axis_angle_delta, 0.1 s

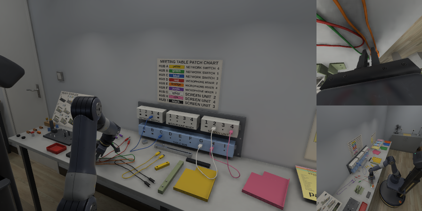R 403 273 21, -25 47 -85, -88 -48 -1, 13. Base. Camera -263 -494 640, 85 44 -29, 46 -89 -1

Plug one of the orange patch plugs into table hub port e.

position: 0.1 0.1 -0.5
base: 0.0 0.0 0.0
